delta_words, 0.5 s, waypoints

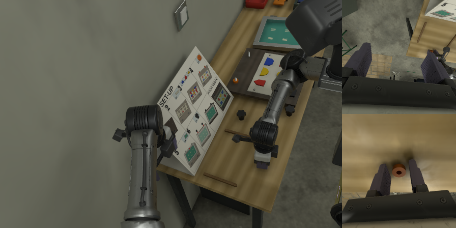R 141 1026 588, 0 100 0, 31 0 95, 36. L -167 700 436, 0 100 0, 47 0 88, 94. Base. Camera 1041, -15 75 64, 98 20 0

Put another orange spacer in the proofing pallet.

R up 1 close 24 B500500500
